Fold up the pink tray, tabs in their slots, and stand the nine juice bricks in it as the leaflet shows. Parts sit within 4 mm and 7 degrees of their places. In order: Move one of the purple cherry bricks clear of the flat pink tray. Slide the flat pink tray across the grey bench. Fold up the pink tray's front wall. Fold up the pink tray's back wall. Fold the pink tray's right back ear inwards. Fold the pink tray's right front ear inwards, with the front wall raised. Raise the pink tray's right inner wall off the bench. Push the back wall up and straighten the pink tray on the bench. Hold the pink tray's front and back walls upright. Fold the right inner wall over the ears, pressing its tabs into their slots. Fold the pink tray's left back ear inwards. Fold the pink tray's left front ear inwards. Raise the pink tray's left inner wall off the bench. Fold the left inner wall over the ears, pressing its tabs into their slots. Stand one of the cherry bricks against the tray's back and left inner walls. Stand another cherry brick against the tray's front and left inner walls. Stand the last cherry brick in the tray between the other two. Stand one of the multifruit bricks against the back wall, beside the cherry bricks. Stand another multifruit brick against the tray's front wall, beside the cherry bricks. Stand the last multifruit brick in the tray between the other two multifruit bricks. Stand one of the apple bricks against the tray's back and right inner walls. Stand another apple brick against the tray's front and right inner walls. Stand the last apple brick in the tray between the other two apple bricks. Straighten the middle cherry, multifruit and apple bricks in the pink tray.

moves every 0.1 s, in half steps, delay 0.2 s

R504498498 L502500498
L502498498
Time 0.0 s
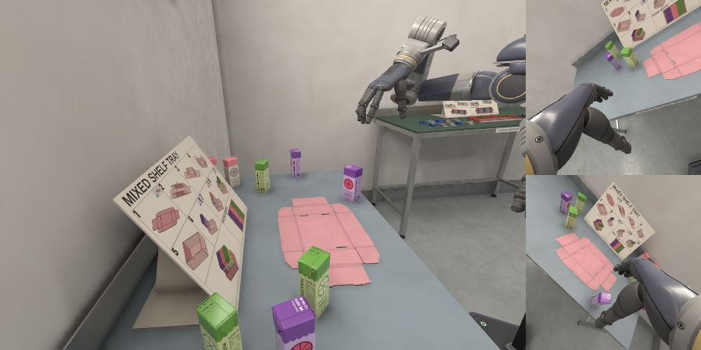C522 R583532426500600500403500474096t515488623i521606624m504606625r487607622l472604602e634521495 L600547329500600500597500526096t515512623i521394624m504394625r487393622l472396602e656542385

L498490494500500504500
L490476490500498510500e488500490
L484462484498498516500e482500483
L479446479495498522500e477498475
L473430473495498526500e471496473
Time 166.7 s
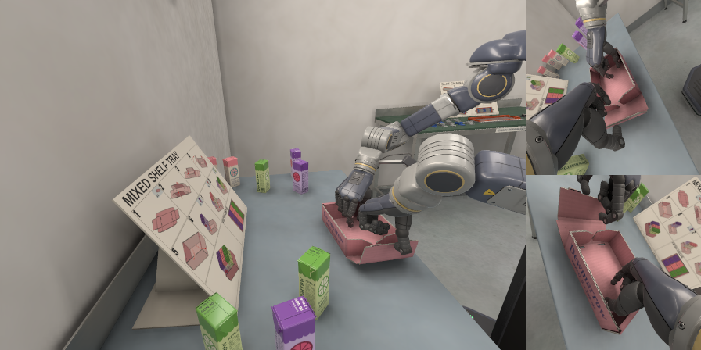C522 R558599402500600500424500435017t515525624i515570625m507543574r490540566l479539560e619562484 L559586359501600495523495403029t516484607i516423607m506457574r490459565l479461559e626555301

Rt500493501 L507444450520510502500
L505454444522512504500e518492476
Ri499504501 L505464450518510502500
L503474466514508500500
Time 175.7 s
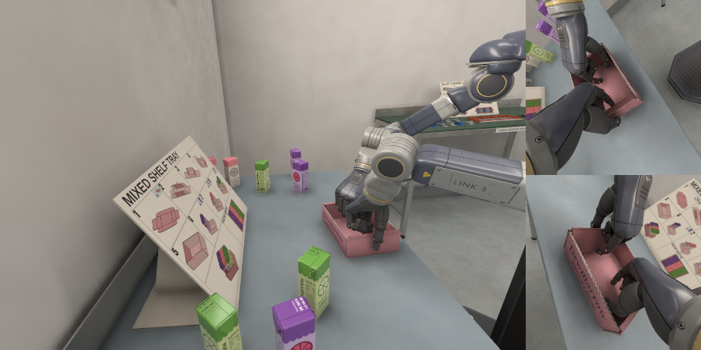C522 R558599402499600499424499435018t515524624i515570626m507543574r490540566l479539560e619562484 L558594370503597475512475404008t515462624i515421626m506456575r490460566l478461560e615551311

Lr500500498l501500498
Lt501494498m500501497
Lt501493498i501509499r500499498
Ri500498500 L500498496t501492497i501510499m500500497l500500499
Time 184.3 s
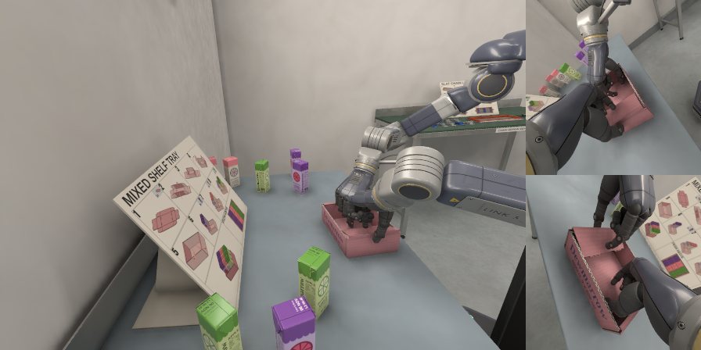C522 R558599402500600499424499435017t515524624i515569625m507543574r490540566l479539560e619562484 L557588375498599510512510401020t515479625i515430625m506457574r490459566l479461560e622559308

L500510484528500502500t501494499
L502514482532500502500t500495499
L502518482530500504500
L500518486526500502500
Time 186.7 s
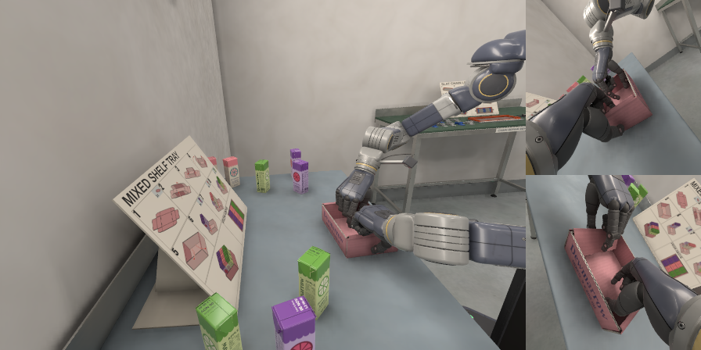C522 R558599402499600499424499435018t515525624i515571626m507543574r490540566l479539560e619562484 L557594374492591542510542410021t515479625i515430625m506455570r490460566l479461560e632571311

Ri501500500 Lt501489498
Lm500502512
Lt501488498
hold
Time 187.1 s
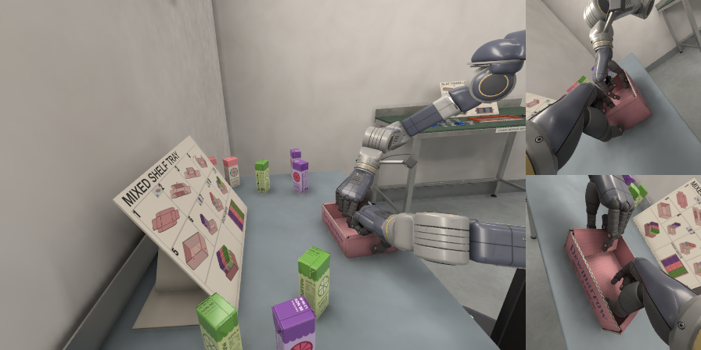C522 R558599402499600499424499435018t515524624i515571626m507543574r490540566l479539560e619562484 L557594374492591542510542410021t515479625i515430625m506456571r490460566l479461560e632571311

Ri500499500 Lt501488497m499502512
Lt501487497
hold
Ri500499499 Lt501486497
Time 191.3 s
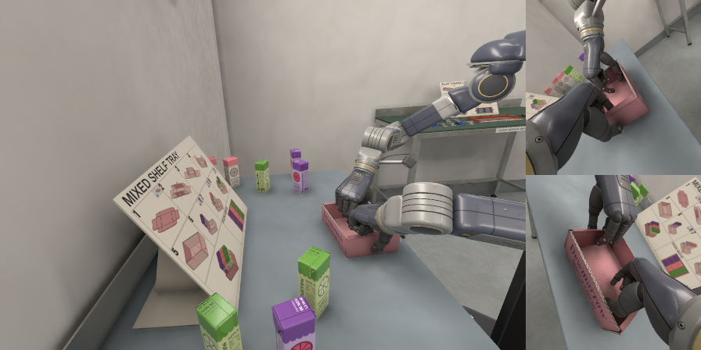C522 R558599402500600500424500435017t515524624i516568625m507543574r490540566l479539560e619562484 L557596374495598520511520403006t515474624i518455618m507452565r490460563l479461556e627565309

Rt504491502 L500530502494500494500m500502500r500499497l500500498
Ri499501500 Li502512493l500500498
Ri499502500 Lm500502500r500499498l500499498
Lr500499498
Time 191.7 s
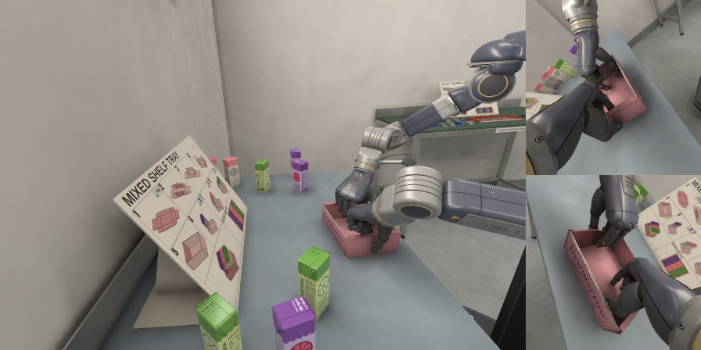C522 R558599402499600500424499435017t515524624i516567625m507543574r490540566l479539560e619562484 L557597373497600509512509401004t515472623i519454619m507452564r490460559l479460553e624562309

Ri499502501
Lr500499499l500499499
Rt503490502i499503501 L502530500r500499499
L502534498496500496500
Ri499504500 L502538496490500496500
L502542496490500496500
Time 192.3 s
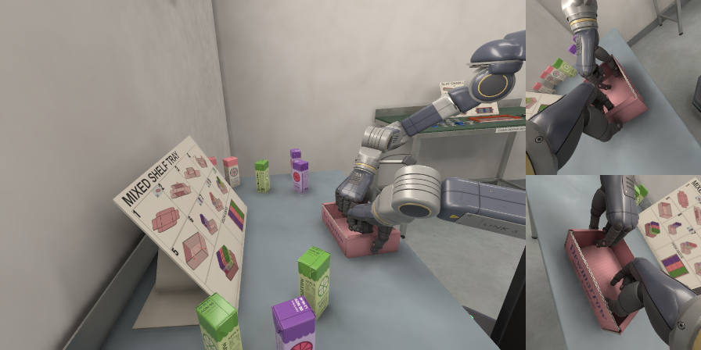C522 R558599402499600500424499435016t515525624i515568625m507543574r490540566l479539560e619562484 L557597373497600508512509401004t515472623i519454618m507452564r490458556l478458551e624562309

Ri499504500 L502544494492500496500
Rt503488501 Lm500502500
hold
hold
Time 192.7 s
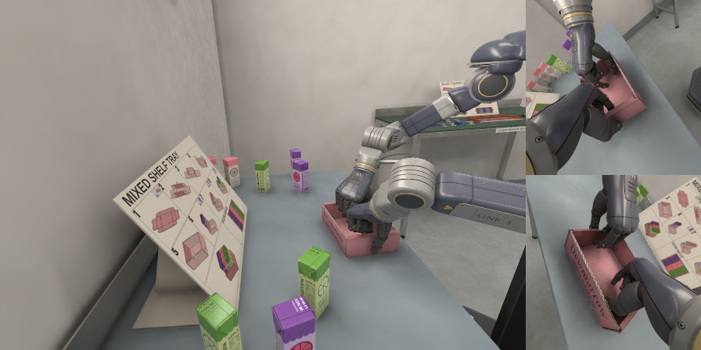C522 R558599402500600500424500435016t515526624i515570625m507543574r490540566l479539560e619562484 L557597373498600501512501401003t515471623i519453618m507453562r490458556l478458551e622560309

Rt503488502i500503501 L502540494500500496500
hold
Rt502487502
L502536492t502478493i501508496
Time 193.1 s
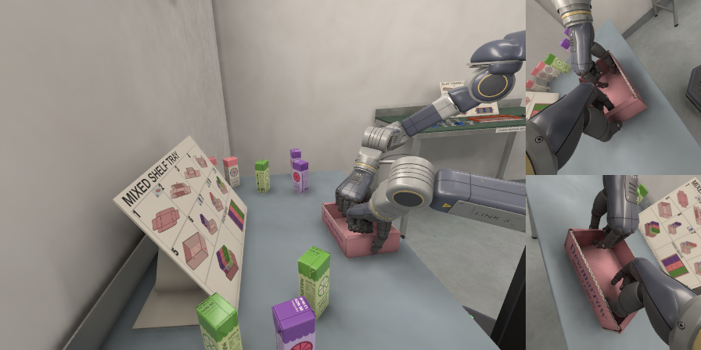C522 R558599402499600500424499435017t516525624i515570625m507543574r490540566l479539560e619562484 L557597373498600499512499401002t515471623i519453618m506453562r490458556l478458551e622560310

L502526494t500496499i500501499m500500501
L502514494t500501500i500499500e506502494
L502500490t500502500i500498501
L502490488504498498500t500503500i500497501
L502488488t501505500i500494502m500501501r500501502l500501501
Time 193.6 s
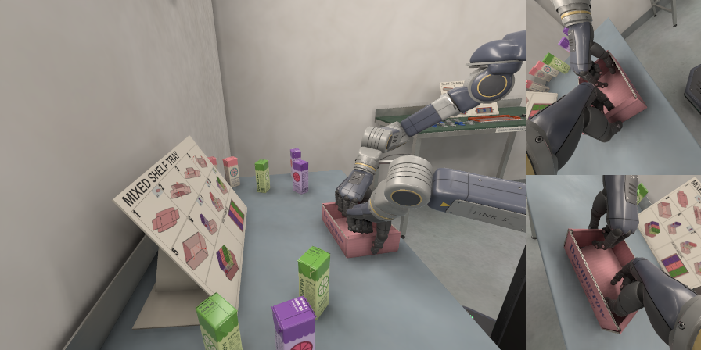C522 R558599402500600499424499435017t516524624i515569625m507543574r490540566l479539560e619562484 L557597373499600498511498401005t515472623i518452618m506453562r490458556l478458551e621559309

L502490490i499488504m500504505r500503503
Rt500489502i499506501 Lt500502501i498485504m500503508r500502506l501502505
Li498484503m500501506l501501504
Rt500489501 Li498487502m500499504r500500503l501501506
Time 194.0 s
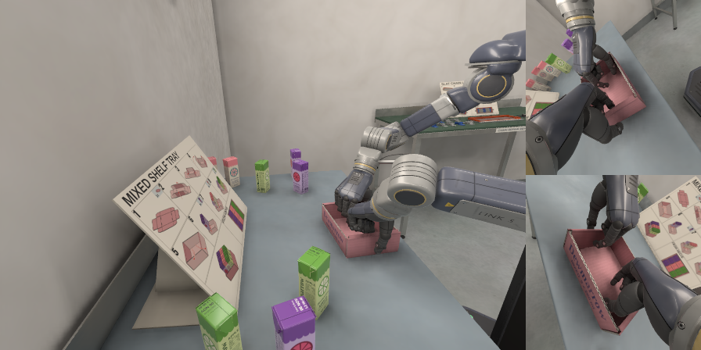C522 R558599402500600500424500435017t516524624i515568625m507543574r490540566l479539560e619562484 L558595371500600500512500401014t515476623i517440622m506454564r490459558l478459551e622559308

Li498491501m500500504r500500502
Lm499500504r500500502l500501503
Li499502500m499500505r500500502l500500502
Li501506499m499500506r500500502
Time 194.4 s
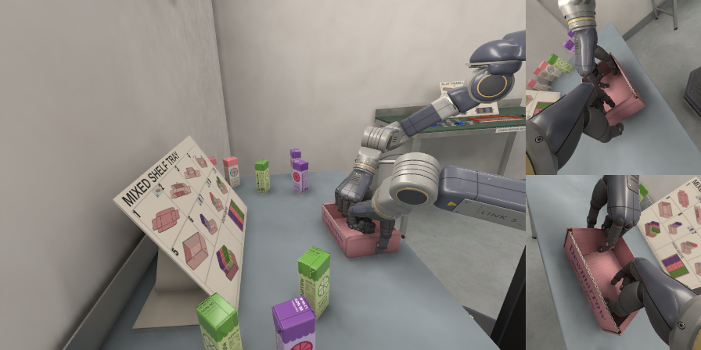C522 R558599402500600500424500435018t515523624i515569625m507543574r490540566l479539560e619562484 L558595371500600500512500401023t515477624i515423626m507456570r490460563l479461558e622559308

Ri500505500 Li501508499m500500506r500500502
Li501508499m500500506
Rt500490501 Li501507500m500500506
Li501507500m500500504
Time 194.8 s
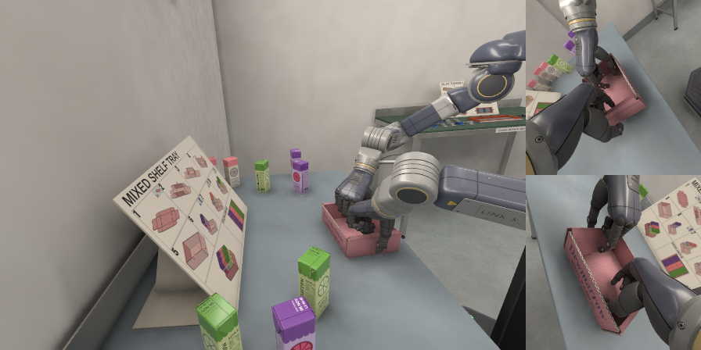C522 R558599402500600499424499435018t515523624i515570625m507543574r490540566l479539560e619562484 L558594371499600500512500401021t515477624i515424625m506457573r490460565l479461560e622559308

hold
Li500506499
Ri499504502
Lm500501501
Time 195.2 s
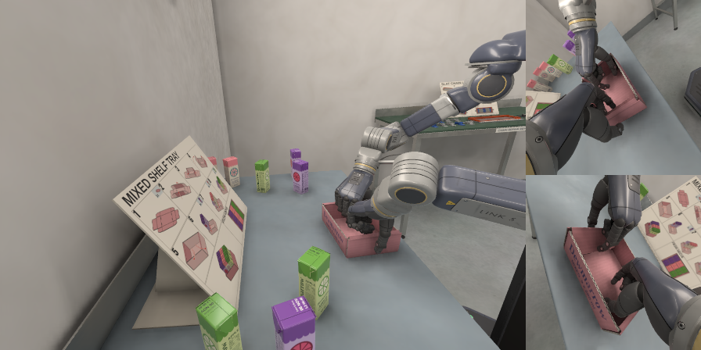C522 R558599402500600500424500435018t516524624i515570625m507543574r490540566l479539560e619562484 L558594372500600500512500401020t515477624i515428626m506456578r490460566l479461560e622559308

Rt499491502 Li500505499m500501500
hold
L500504494500500500500t500497501i500502500m500500497
L500502494504500500500i500501500
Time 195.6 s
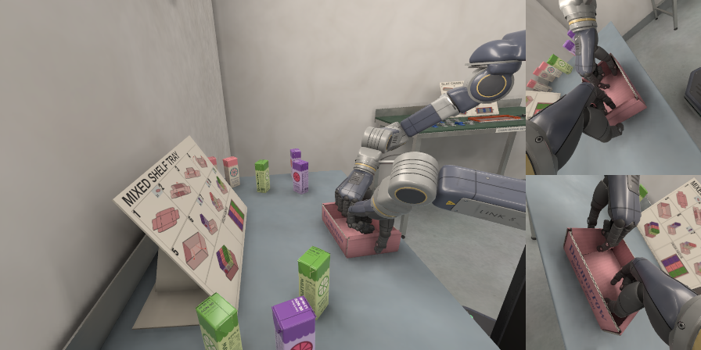C522 R558599402499600499424499435018t515523624i515569626m507543574r490540566l479539560e619563484 L558594372500600500512500401019t515477624i515429626m506457578r490460566l479461560e622559308

L500500492508500500500t500496500i500501500m500500497
Ri499505500 L500502492510500500500t500494500
Rt499491501 Lt500494500
L498508494502498500500
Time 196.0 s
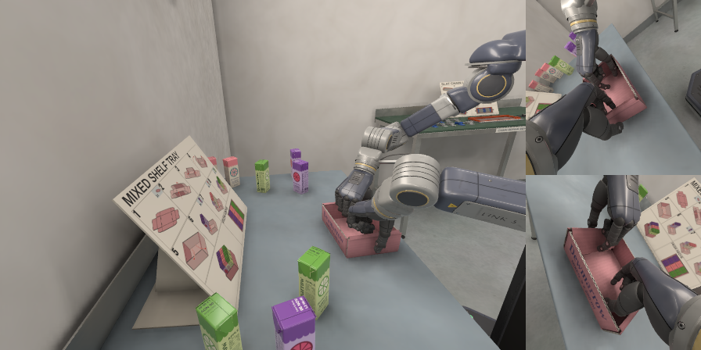C522 R558599402499600499424499435018t515524624i515570626m507543574r490540566l479539560e619563484 L558594372499600503512503401017t515474625i515428626m506455576r490460566l479461560e623560308

Ri500504500 Lt500495500
L500510494t500493498i501509498
L500510494500500500500t502478492i503524493m500501498r500499498l500500498
Lt504465483i506537485m500500497r500500497
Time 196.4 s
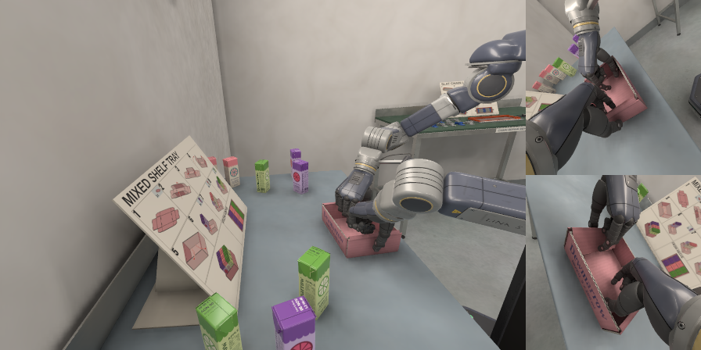C522 R558599402500600499424499435018t515524624i515571625m507543574r490540566l479539560e619562484 L558594372499600507512507401013t515469625i515428626m506455575r490460566l479461560e624561308

Lt505462480i506536484l501500497
Ri500503501 Lt506460478i505525488m500501496r500500497
Lm500501496r500500497l501499498
Ri500502501 Lt505463481l500500498
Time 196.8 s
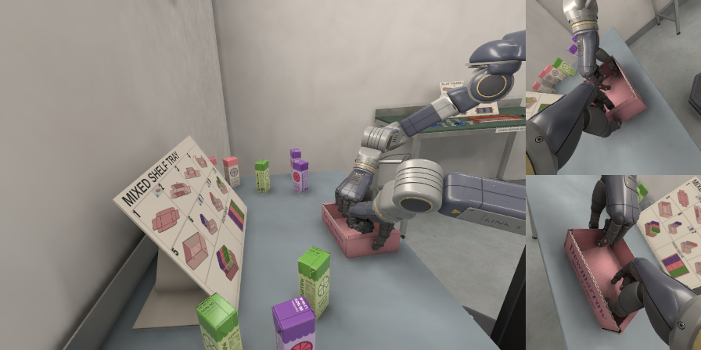C522 R558599402500600499424500435018t515525624i515571625m507543574r490540566l479539560e619562484 L558595372499600506511506401003t515466624i516443622m506452574r490460563l479461557e624561308

Lm500502495r500500497l500500498
Li504523489m500501497l500500498
L500502494506498500500t502482493i502512496m500501499r500500499l500499500
L500494492512498500500t500501500i499500500m500500501r500500502l500500501
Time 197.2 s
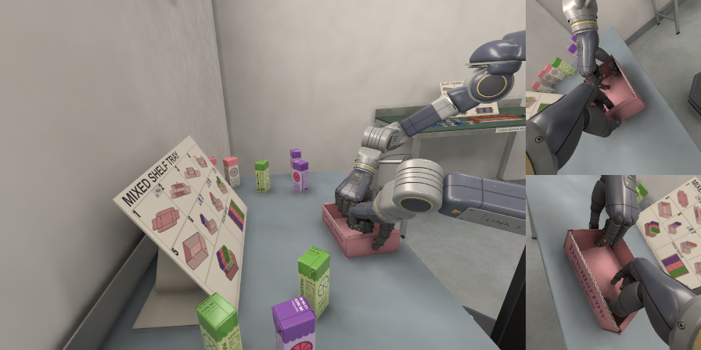C522 R558599402500600499424499435018t515524624i515570625m507543574r490540566l479539560e619562484 L558595371499600506511506401003t515464623i516442623m506449572r491460560l479460555e624561308

L500490490520500500500t500502500i499499499r500500502
L500486488528500502500t500503500i500499499m500501501
Rt498492501 L500490490530500504500
L500496494528500504500
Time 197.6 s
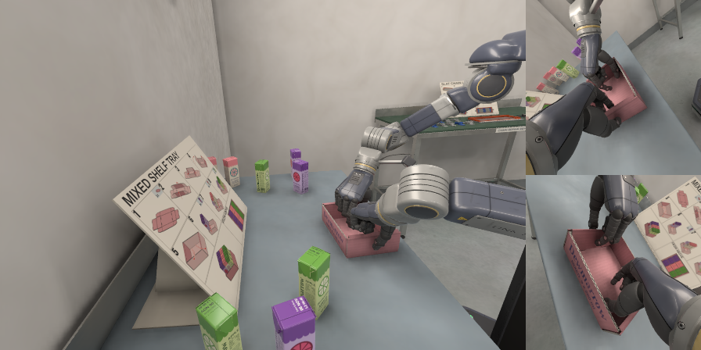C522 R558599402500600499424499435018t515524624i515570625m507543574r490540566l479539560e619562484 L558594371498599511512511401005t515464624i516439624m506449572r491460560l479460555e626563307

L500502498520498502500i501505499
L500506500510500500500
Rt498493501 L498506500i501506498
Lt500498500i499500500m501507501r499500505l500501504
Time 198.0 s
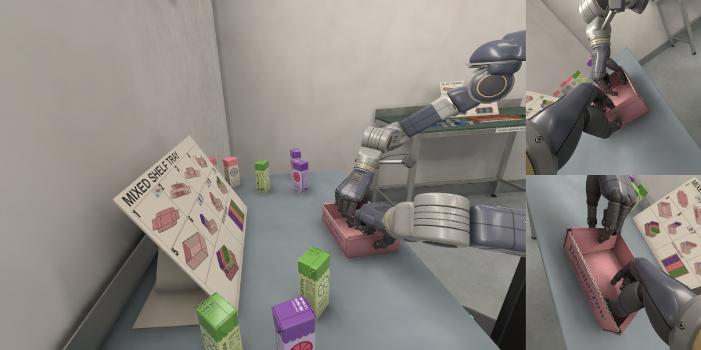C522 R558599402500600499424499435018t515523624i515570625m507543574r490540566l479539560e619562484 L558592370496595531511532406009t515467623i516435624m506449573r491460561l479460555e631568308

Ri499503500 Lt500493498i500504499m501506500r499499502l500500502
L500502500t501488496i501509498m500503498r499499499l500499499
Ri499503501 Lt501490497m500500497r500500497l501499497
L500504502t502482493i503519493m500500497r500500497
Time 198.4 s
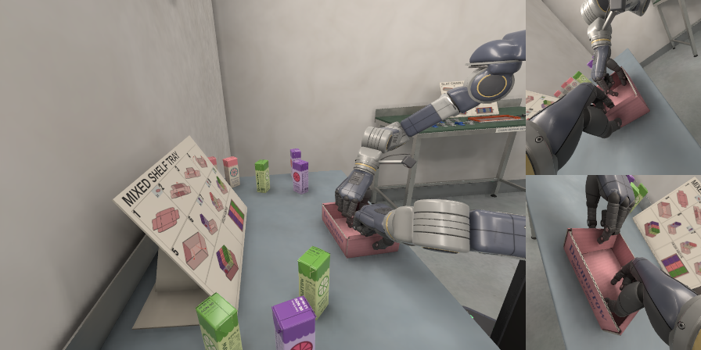C522 R558599402500600499424499435018t515524624i515570625m507543574r490540566l479539560e619562484 L558593370496594534511534407005t515465623i516435624m506455574r490460564l478461558e631568309

Ri500503501 L500506502t504471486i505528486m500500497r500499497l500499498
Rt499494502 L500508504t504471485i505529486m500500497r500499497l500500498
L500512506t504470485i505530485m500500497r500499497l500499498
L500516506t504471485m500500497l500499498
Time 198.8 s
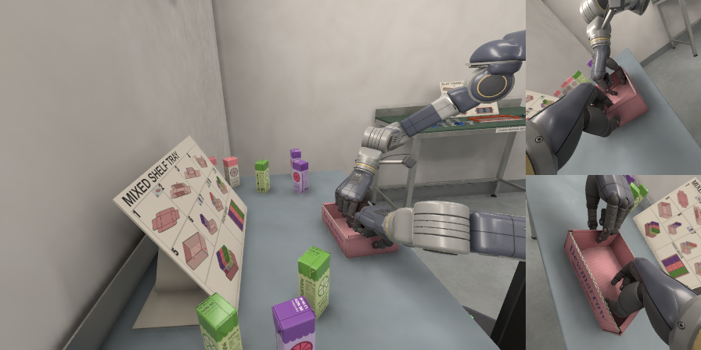C522 R558599402500600499424499435018t515523624i514569625m507543574r490540566l479539560e619562484 L558594370496594534511534407000t516460622i516440623m506455570r490459560l479459554e631568309

L500518508i505530484m500500497r500499498l500499498
Rt500493501 L500524510m500500497e502502500
Ri501502500 L500530512
Rt501493500i501501500 L500536512
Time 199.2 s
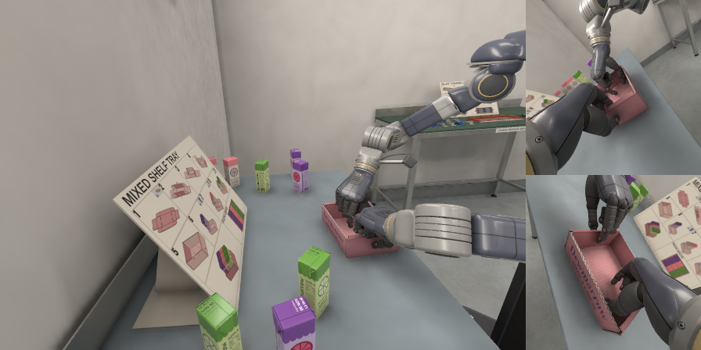C522 R558599402500600500424500435018t514524625i514571626m507543574r490540566l479539560e619562484 L558594370495594534511534407000t516458621i517440623m506454566r490458557l478458552e631569309

L500542516t504473485m500500498r500499499
L500548518
Rt502494501i500500501 L500554518
Ri500499500 L500552520t504476487i505531484
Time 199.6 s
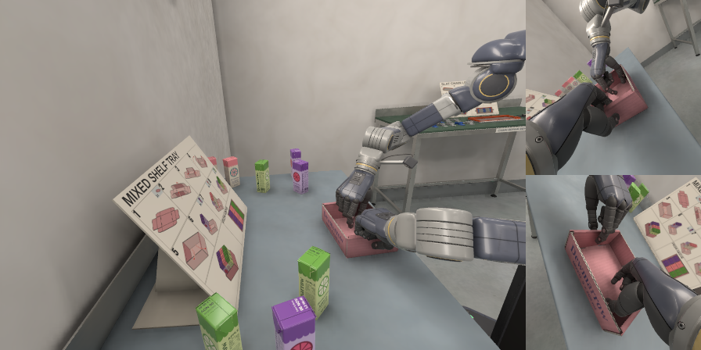C522 R558599401499600500424499435019t513524624i515572625m507543574r490540566l479539560e619562484 L558595369494593535511535407000t516456620i517439624m506454564r490458556l478458551e632568308

Rt503494501
L500552522
Ri501498500
Rt504494502i501497501
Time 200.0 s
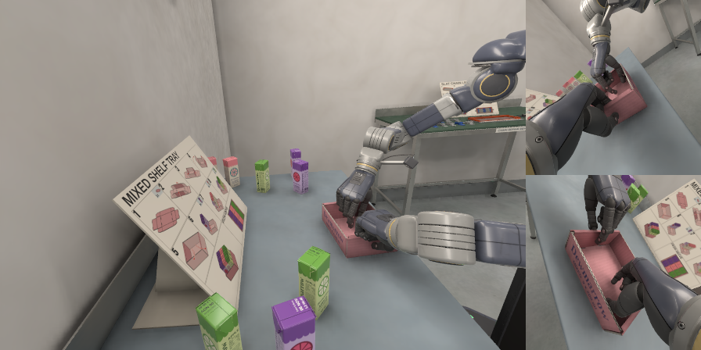C522 R559599401499600500424499435019t513524624i515572626m507543574r490540566l479539560e619563484 L558595369493593536511536407000t516454619i516438624m506454563r490457556l478458551e632569309

hold
Rt505494502i501496500 Lt503478489i505530485
L500544518t501489496i502515495
Rt505494501 L500532514t500501500i500500501
Rt505494501 L500520510t500502500i500499500
Rt505494501i500496499 L500506508t500503501i500498500
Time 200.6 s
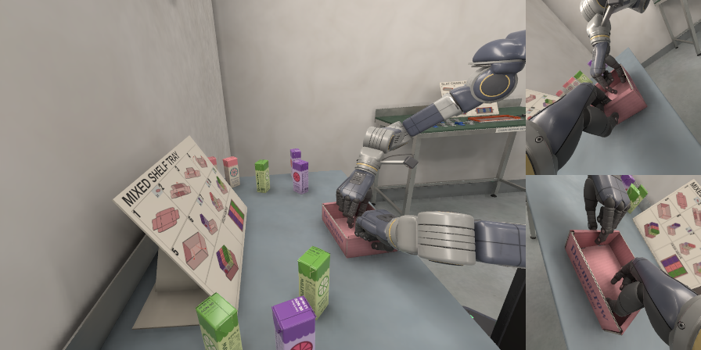C522 R559599402498600500424499435019t514524624i515572626m507543574r490540566l479539560e619563485 L558595369494593536511536407000t516454619i516438624m507454563r490457556l478458551e632569309

Rt505495501i500496499 L502494506494500496500t500503500i500497499m500500501
Ri500496499 L500486508492500498500t500502500i500497500
L500484508488500500500
Rt503496501 L500486508484500500500
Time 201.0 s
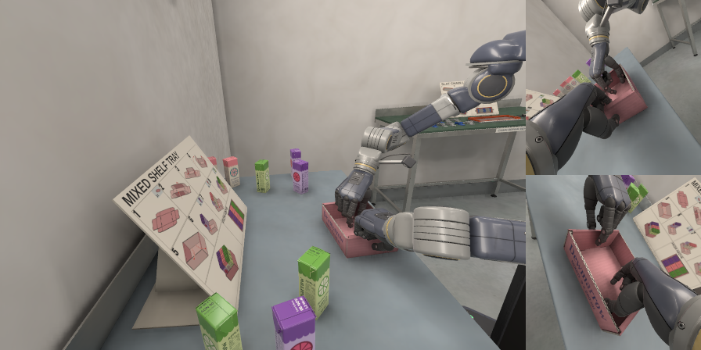C522 R558599402499600499424499435019t516523624i516570626m507543574r490540566l479539560e619562485 L558595370496594534511534407000t516458619i516434625m507454562r490457556l478458551e631568309

Ri499498500 L500490506488500498500
Lt501495498i501502499
Rt502497501 Lt501494498i501503499
Lt501493497
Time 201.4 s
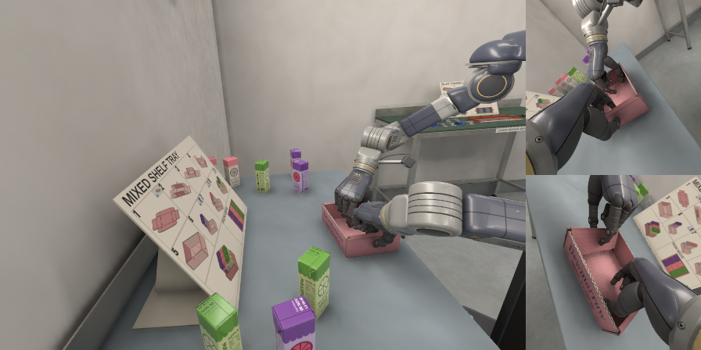C522 R558599402500600500424500435018t516523624i516569625m507543574r490540566l479539560e619562484 L557592370497597524511524404006t515464621i516431625m507454563r490457556l478458551e629565308

Lt501495499i499497501m500501502r500501502l500501502
L502502500506500502500t501494500i500511498m500502509r500502509l501503507
Rt503498501 L502508498514500502500t502482494i502526491m500502506r500502506l501502505
Ri500499500 L500512498516500500500t504473487i505535484m500501501r500500501l501500501
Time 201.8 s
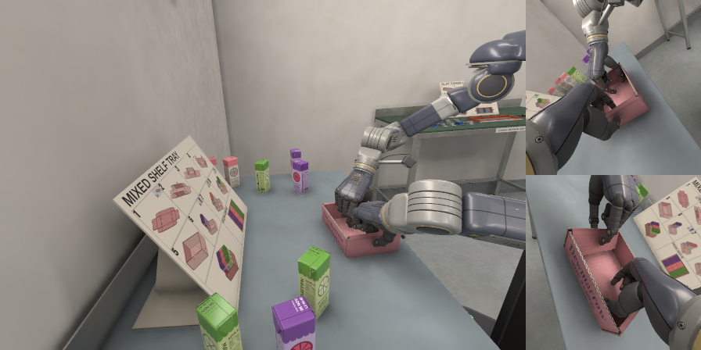C522 R558599402500600500424500434018t515523624i515569625m507543574r490540566l479539560e619562484 L558592370497597525511525404005t516463620i516430625m507455565r490458557l478459552e629565308

L500516502510500500500t504474487i505527487m500500497l501499498e508508502
Rt502498501 L500516506t504473487i505528487m500500497r500500497l501499498
L500520508t504475488m500500497r500500497l500499498
L500524508i505529486m500500497l500500498
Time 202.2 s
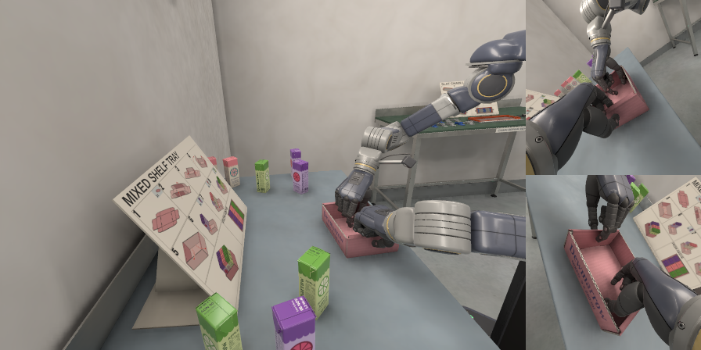C522 R558599402500600500424500435018t515523624i515569625m507543574r490540566l479539560e619562484 L558593370495594534512534407000t516457619i517439623m507456567r490459560l479460555e631568308

L500526510r499499498l500500498
L500532512i505530485m500499498r499499498l500499498
Rt503498501 L500538514
Ri501499500 L500542516
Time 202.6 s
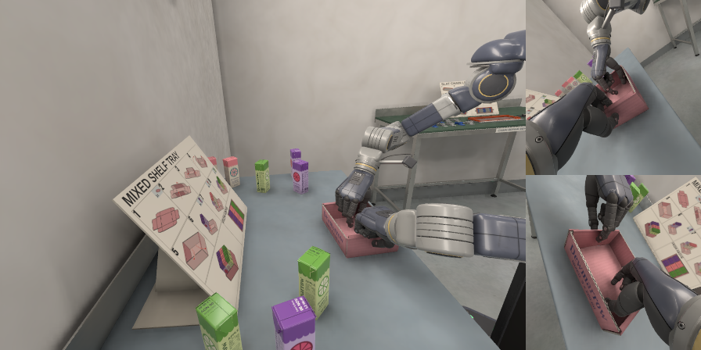C522 R558599402499600500424500435018t515524624i515570625m507543574r490540566l479539560e619562484 L558594369495594534511535407000t516455619i516438623m507456564r490458557l479459552e631568308

L500548518
L498552520
L500554520496502496500
L500552522t503481491r500499499
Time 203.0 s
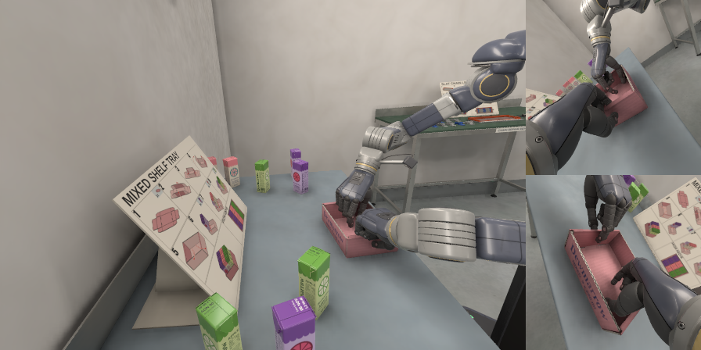C522 R558599402499600500424500435017t515524624i515570625m507543574r490540566l479539560e619562484 L558595369494593535512536407000t516453618i516438624m507455563r490458556l478458551e632569308

Rt504497501
hold
Rt505496501
Ri501498500
L500548522488502496500
L500548520478502494500
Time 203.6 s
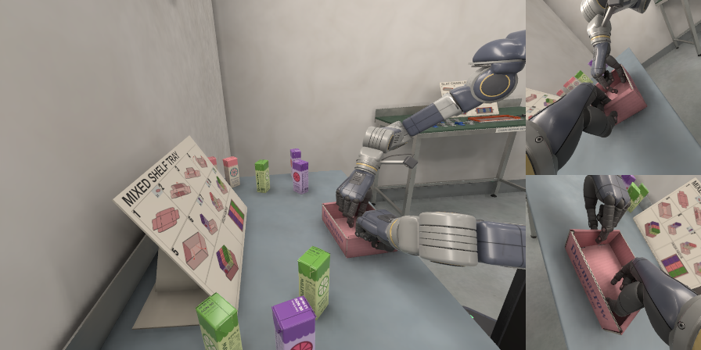C522 R559599402499600500424499435017t514525624i515570625m507543574r490540566l479539560e619562484 L558595369494593536512537408000t516451616i516436624m507455563r490457556l478458551e632569309

Rt505496501 L500548516470502492500
L500548514468502492500
Ri500498500 L500550512466502491500
Rt505495501 L500552512464502491500e476480502
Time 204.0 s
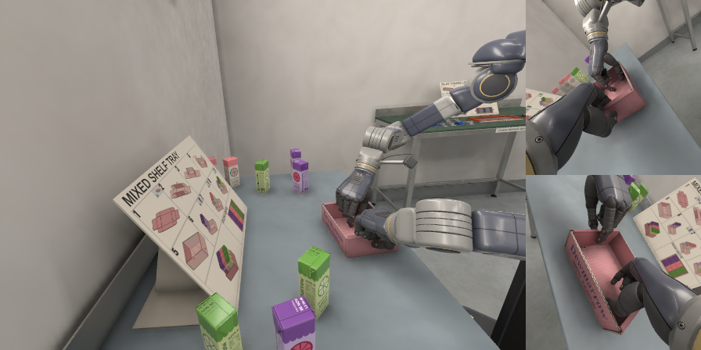C522 R558599402499600500424499435017t515525624i515570625m507543574r490540566l479539560e619563485 L558595369494595529512530405000t516451616i516436624m507455563r490457556l478458551e630567308

L500552510470502492500
L500552506480502494500
Rt505494501 L500552504486500494500
R494504502500500500500i500497499 L494504500500500498500
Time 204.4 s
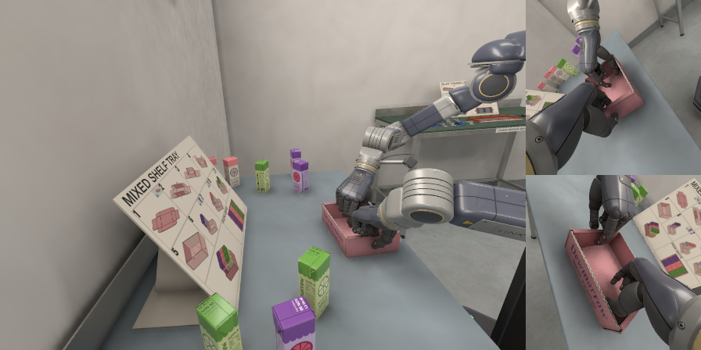C522 R559599402499600500424499435017t515525624i515571626m507543574r490540566l479539560e619563484 L558595369497600509512509401000t515454618i516437623m507455562r490457556l478458551e626562307

L494504500
L494510500500500500500t504476487
Rt500498501i500501501 L502508500
R506504500500500500500t498499501
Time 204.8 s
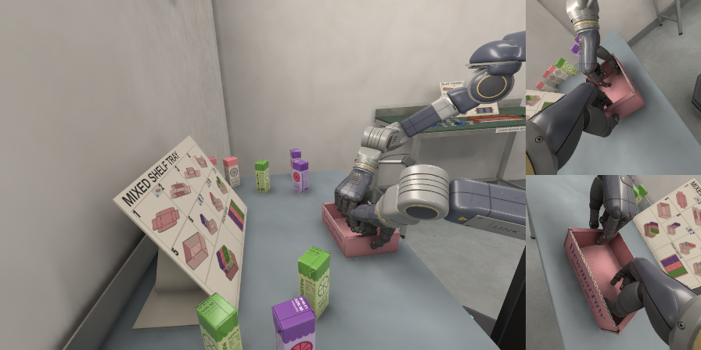C522 R558599402499600499424499435019t519522624i515569625m507543574r490540566l479539560e619563485 L557595369497600509512509401000t516456620i516439623m507455563r490457556l478458551e625562307

Lt503479489i504525489
Rt498499500i500501500 L502516500496500498500t502491496i502511496
Rt497499500 L502526500494502496500t500501500i499500500
L502534500494504494500t500502500i499499500
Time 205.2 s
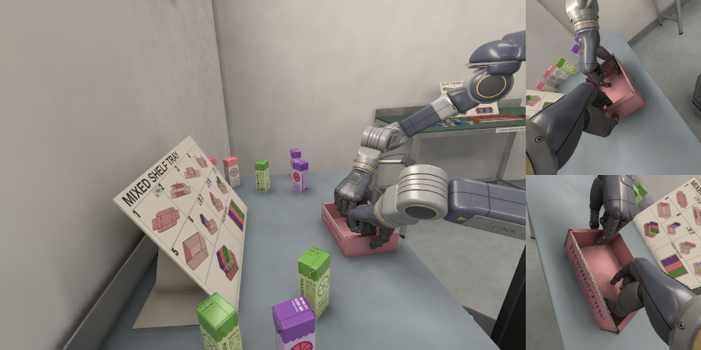C522 R557599402499600499424499435019t518522625i516569626m507543574r490540566l479539560e619563484 L556595370497600509512509401000t516456620i516439623m507455563r490457556l478458551e625562307

Rt497500500 L502540500492502496500t500503500i500498500
L502544498t500503500i500496500
L502548496492500496500i500497500m500500503
R498506500t497500500 L504550494i500501500m500500503
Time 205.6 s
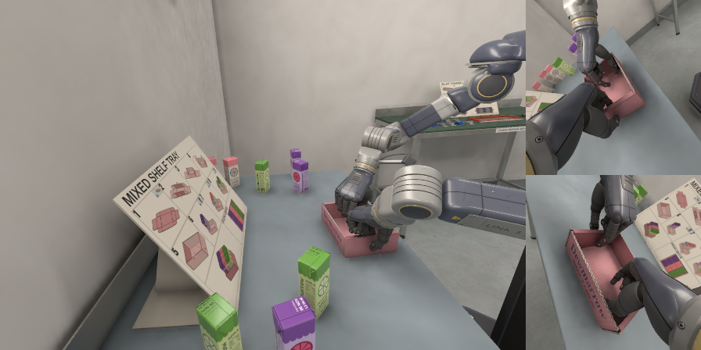C522 R558599402499600499424499435019t516523625i516570626m507543574r490540566l479539560e619563484 L556596370498600506510507401000t516460620i516437624m507455560r490457556l478458551e624561308

Li500503500m500500504
Lm500501505
L504548490m500500507
Lt500498500
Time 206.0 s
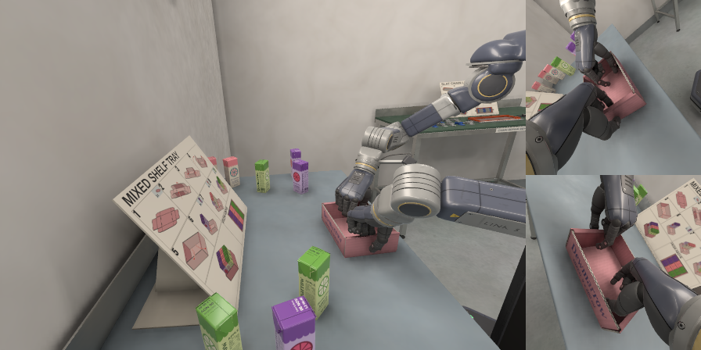C522 R558599402499600499424499435018t516523625i516570626m507543574r490540566l479539560e619563484 L556597371497600505510506401002t516463621i516436624m507455557r490457556l478458551e624561309

Rt497500499 Lt500497499m499500508
L504548490494500492500m499499509
L504540492
L504530496t500497499m500499510
Ri499500500 L504520498494500494500
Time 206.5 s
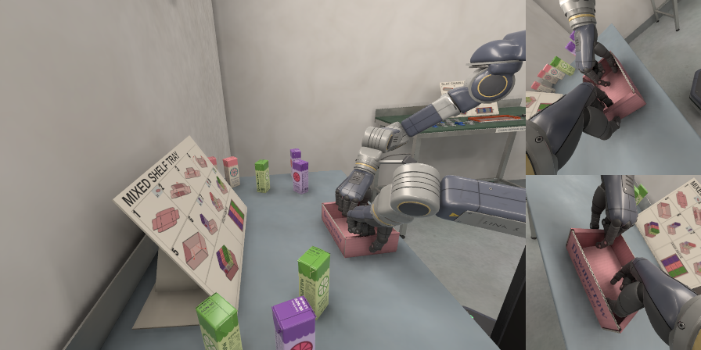C522 R558599402499600499424499435018t514524624i516570626m507543574r490540566l479539560e619563484 L556597371497600504510505401001t516463620i516437624m507456558r490457556l478458551e623561309

Rt499500500 L502508500494500494500t500497499m500499510e492490500
L502500502494500496500m500500509e490486498
L502496502494500498500t500497499
Rt500502500 L502494502
